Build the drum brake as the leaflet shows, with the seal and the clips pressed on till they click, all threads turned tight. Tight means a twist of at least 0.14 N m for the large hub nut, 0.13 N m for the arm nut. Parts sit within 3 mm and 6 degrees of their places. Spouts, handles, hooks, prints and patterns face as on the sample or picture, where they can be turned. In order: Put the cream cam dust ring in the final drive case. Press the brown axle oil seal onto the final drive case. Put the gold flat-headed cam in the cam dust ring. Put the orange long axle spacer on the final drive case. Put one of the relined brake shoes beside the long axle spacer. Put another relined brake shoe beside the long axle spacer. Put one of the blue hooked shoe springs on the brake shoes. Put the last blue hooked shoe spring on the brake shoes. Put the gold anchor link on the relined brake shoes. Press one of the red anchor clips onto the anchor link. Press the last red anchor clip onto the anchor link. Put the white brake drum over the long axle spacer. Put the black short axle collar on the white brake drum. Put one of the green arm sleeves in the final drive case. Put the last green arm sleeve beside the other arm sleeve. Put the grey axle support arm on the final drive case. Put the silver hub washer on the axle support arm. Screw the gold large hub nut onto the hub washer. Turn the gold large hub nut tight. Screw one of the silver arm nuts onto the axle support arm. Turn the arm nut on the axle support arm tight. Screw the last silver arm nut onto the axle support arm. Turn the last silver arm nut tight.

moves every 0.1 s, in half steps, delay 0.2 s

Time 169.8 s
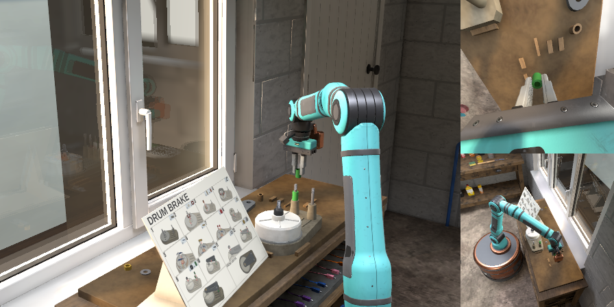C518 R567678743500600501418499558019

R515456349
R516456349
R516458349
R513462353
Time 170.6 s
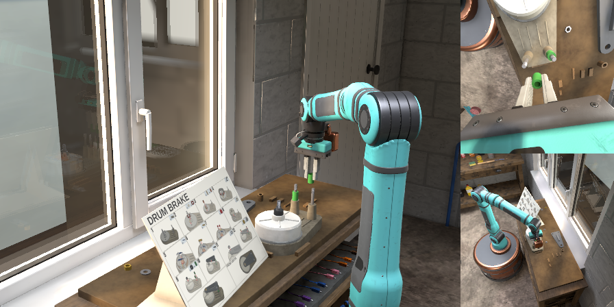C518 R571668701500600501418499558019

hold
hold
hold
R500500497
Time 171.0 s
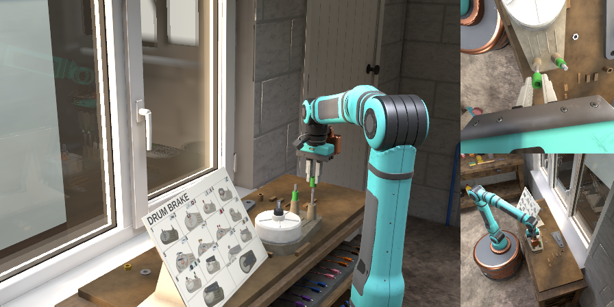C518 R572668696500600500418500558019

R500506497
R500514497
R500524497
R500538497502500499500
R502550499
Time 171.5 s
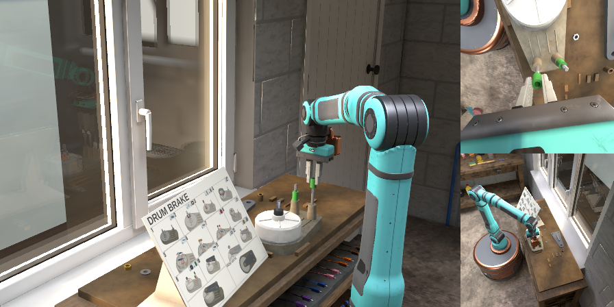C518 R572670696500600500418500558019

R502560499
R500562497
R500548497
R500534497
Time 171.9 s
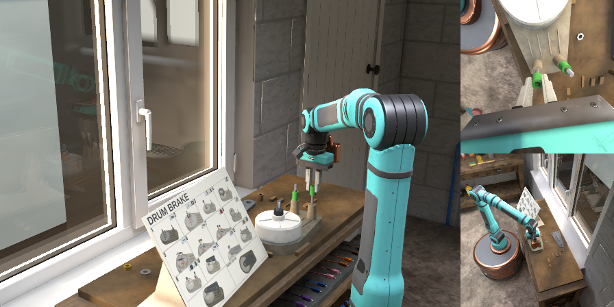C518 R572678696500600501418500558019

hold
hold
hold
hold
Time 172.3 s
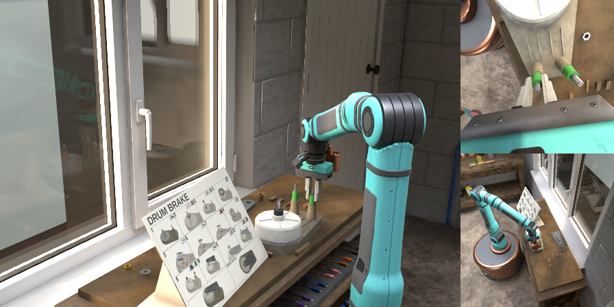C518 R572684696500600501418500558019

R500498497
hold
R500500497
hold
hold
R500500497500500500510
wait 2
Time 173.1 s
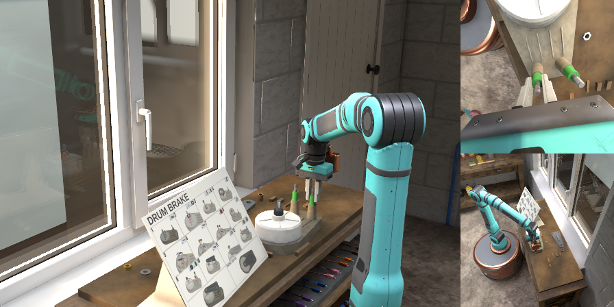C518 R572684696500600501418500558028

hold
R500486497
R500468497
R500440497
R499414498
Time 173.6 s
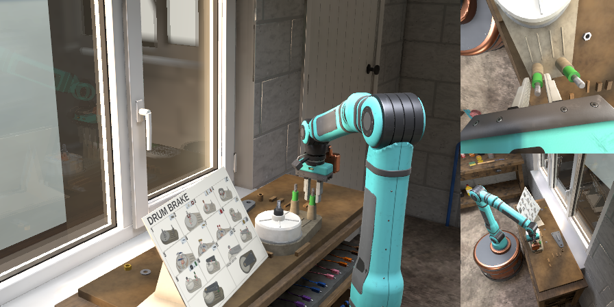C518 R572684696500600501418500558029

R482410506
R456430517
R421462534500500500497
R393490546
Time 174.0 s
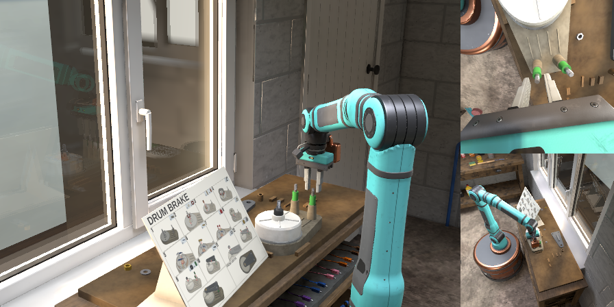C518 R571672697500600501418500558029

R375514552498498501500
R369534554
R371550552
R373564552
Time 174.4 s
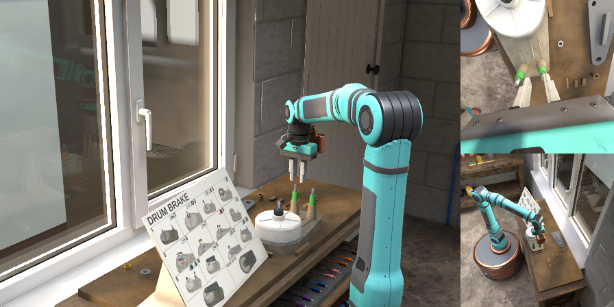C518 R554670704501600500418501557026

R376570553
R377576551501498502500
R377576551
R377576551
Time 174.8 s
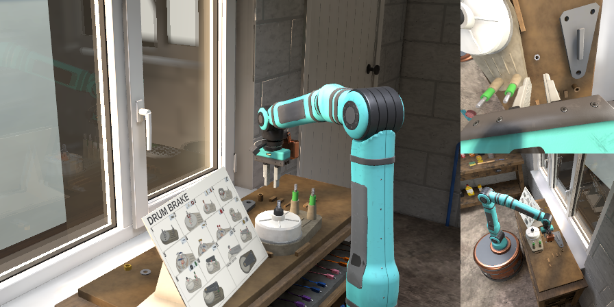C518 R534680713501600500418501557026

R386570547
R403558539
R432542527
R460522515
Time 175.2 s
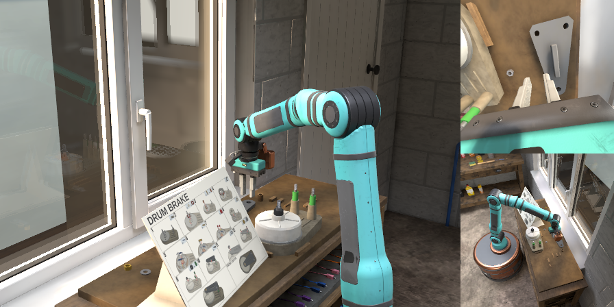C518 R515692721501600500417501556026

hold
hold
hold
hold
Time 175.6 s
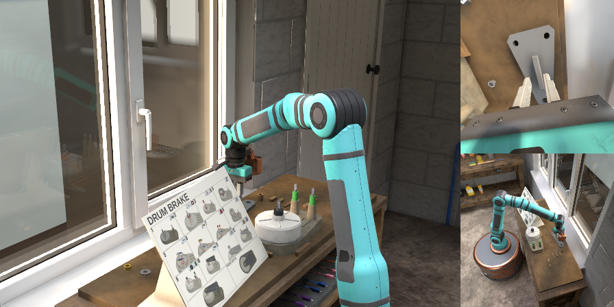C518 R509697724500600500417500556026

R499508498
R499518498
R499534498500502500500
R499544498
R499540498
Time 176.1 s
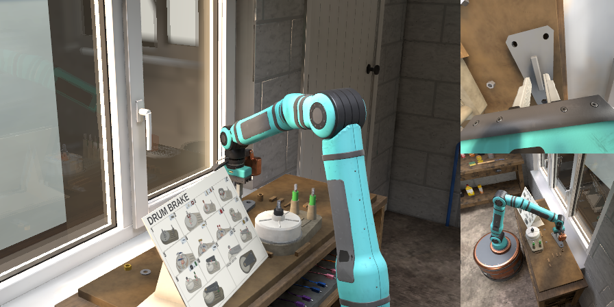C518 R508698724500600500417500556026

R501530497
hold
R500504497
hold
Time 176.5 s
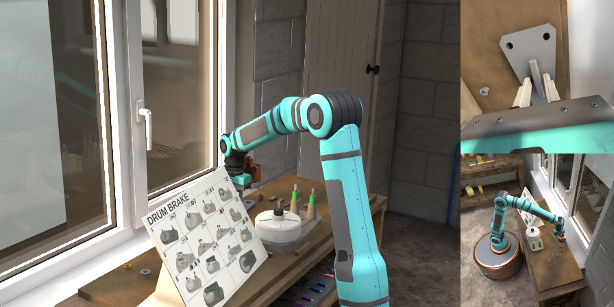C518 R508705724500600500418500557026

R500498497500500500474
hold
hold
hold
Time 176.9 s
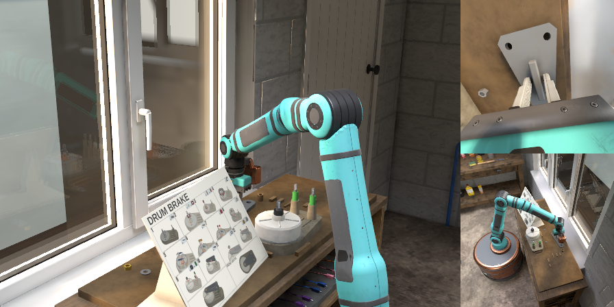C518 R508705724500600500418500557014

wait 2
R500480497
R502462496500494500500
R512438489500476500500
R524426479501456502500
R535420470501434502500
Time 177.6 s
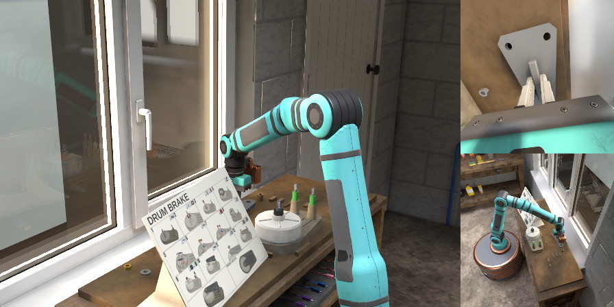C518 R508703724500600500417500556014

R543424462500420500500
R546426460500412500500
R548430460500408500500
R550432459500406500500
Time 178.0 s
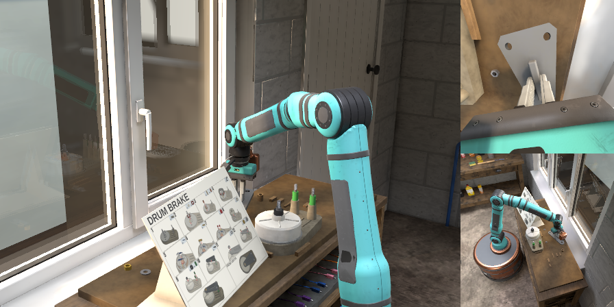C518 R514692719500600500403500523014

R550432458500406500500
R550434458500406500500
R550432458500406500500
R549432458502406501500
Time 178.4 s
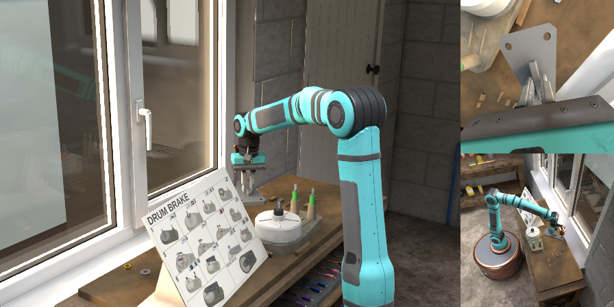C518 R522680712500600500406500466014

R549434458500408500500
R549440458500408500500
R549450458500406500500
R549464458500406500500
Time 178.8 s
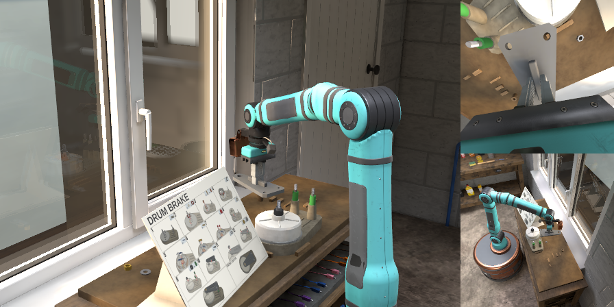C518 R529672707500600500430500428014

R549476458500406500500
R549486459500406500500
R550490459500406500500
R549492458500406500500
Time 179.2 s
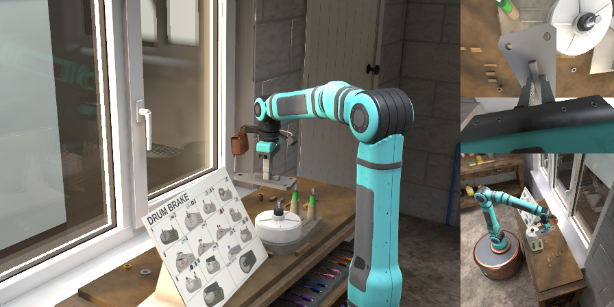C518 R537667701500600500475500403014

R550490459500406500500
R549490458500406500500
R550490457500408498500
R551490458501408498500
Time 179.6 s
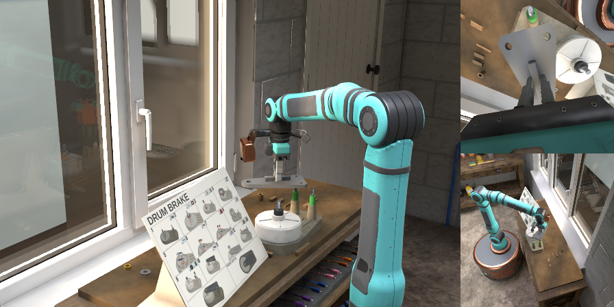C518 R545666694499600500527500404014

R547494461501412498500
R538500468500428500500
R527506475500448500500
R516506485500470500500
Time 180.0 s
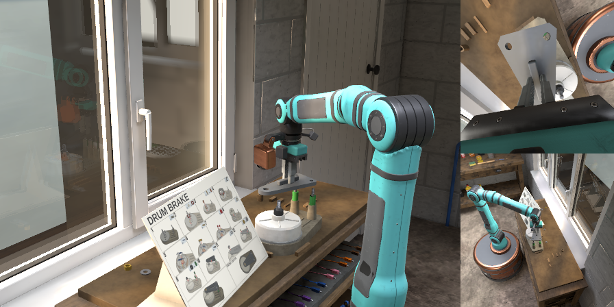C518 R552666688500600500570500429014

hold
hold
hold
hold
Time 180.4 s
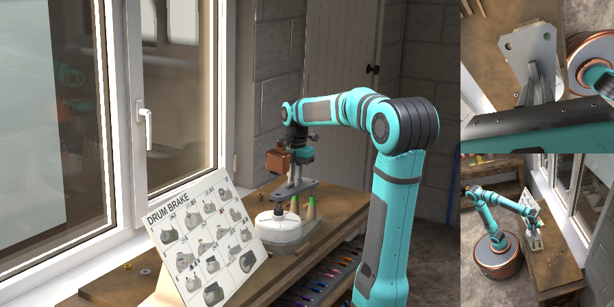C518 R555667686500600500581500442014

hold
R500498497
R502502499500498500500
R502506499
R502510499
R500510497
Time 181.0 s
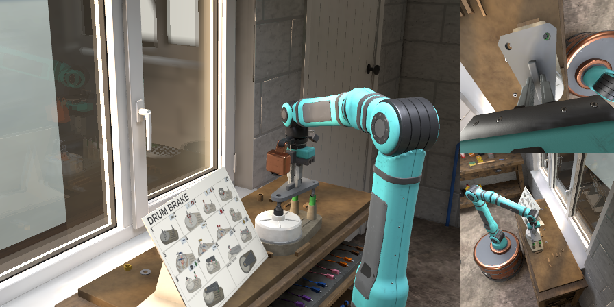C518 R555668686500600500582500442014

R500510497
R500508497
R499506498
hold
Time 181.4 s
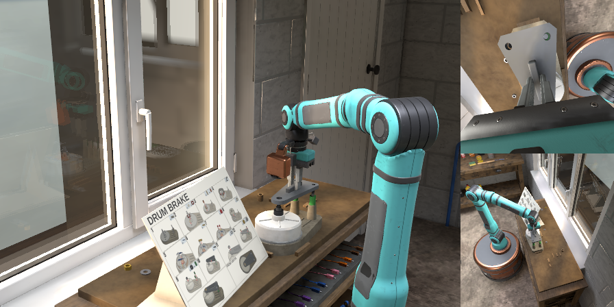C518 R555670686500600500582500443014

R502500499
hold
hold
hold
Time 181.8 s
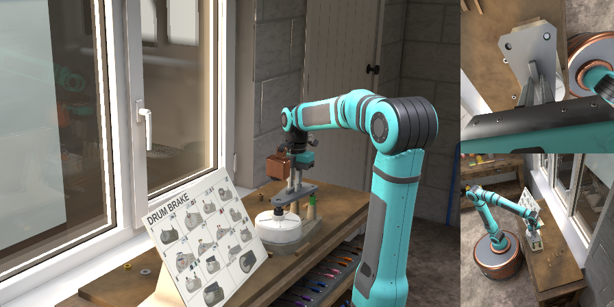C518 R555672686500600500582500443014

R500500497
R499508498
R499516498
R500520497
R500518497
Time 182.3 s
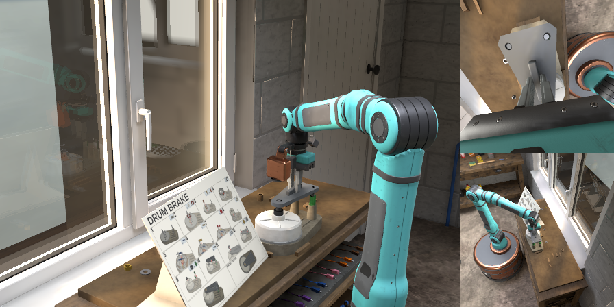C518 R555673686500600500582500443014

R500514497
hold
R500502497
hold
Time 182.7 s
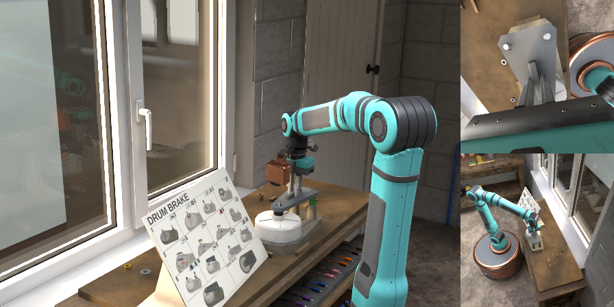C518 R555677686500600500582500443014

hold
R500494497
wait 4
R502498499500500500510
R502498499500500500508
hold
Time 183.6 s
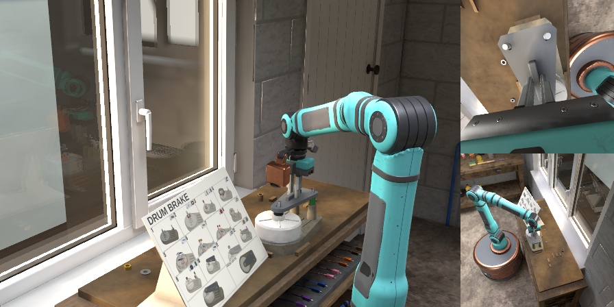C518 R555676686500600500582500443023

hold
R500490497
R500472497
R490454500500502500500
R470440506502508499500
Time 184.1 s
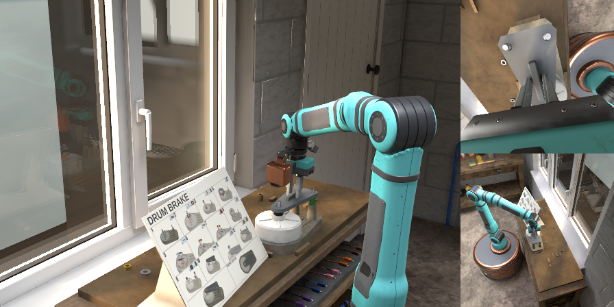C518 R555676686500600500582500443022

R438444512503516498500
R404460520503524498500
R374478522505532496520
R358488522505536496500
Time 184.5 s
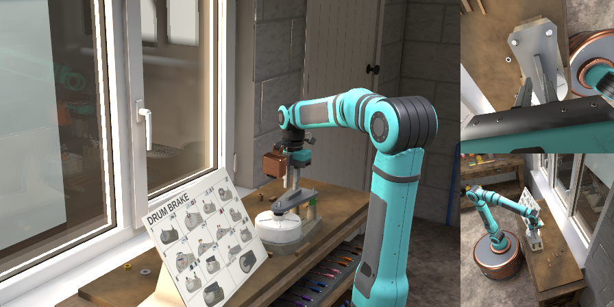C518 R549668687501600501579500439022

R350492515506540495500
R349492505507542496500
R348492496507544495500
R348492487507544495500
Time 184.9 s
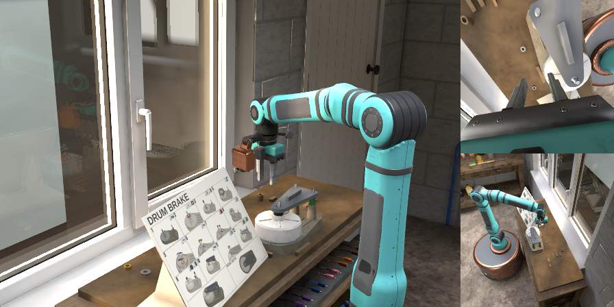C518 R527666691504600503565499424042

R350492476505546494500
R353492464504548493500
R356492450504550493500
R361492438503550493500
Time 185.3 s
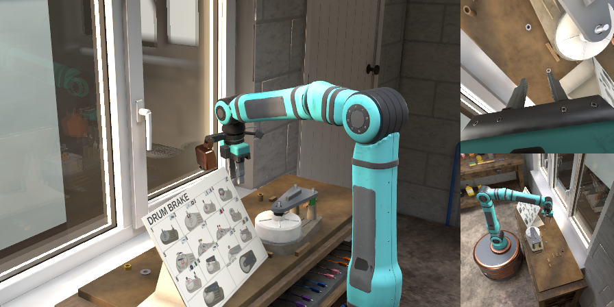C518 R501665689510599504542500409042

R368494426503550493500
R378500414500548492500
R389514406500546492500
R401540402499544492500
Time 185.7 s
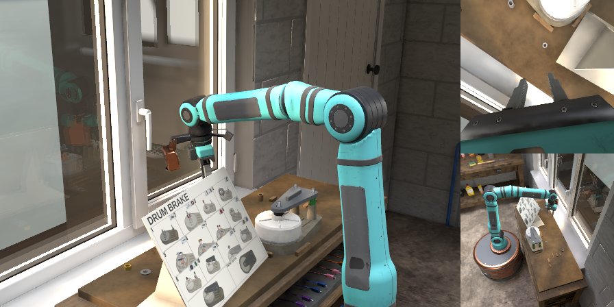C518 R479664678515599503515500401042

R414562399501542494500
R422578397500540494500
R430582391500538494500
R436584388498536494500
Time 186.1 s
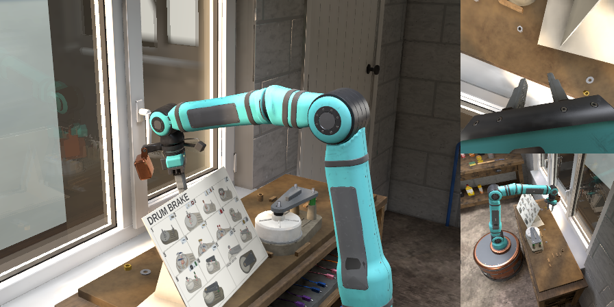C518 R466671665520598499494500400042

R441584384497536494500
R447582381497536494500
R450580378497534495500
R455578373496534495500
